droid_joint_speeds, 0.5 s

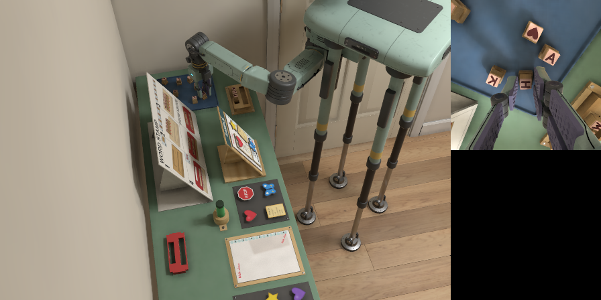R joints -104 104 84 105 75 93 10, 535 365 841, -1 0 -100, -22 -98 0, 21. Torso joints 558. Base. Camera -524 1391 2316, 42 -45 -79, -77 -64 -5

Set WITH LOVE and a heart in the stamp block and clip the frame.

[-0.01, -0.01, 0.01, 0.01, 0.01, -0.01, 0.00, 0.82, 0.000, 0.000, 0.000, 0.000]
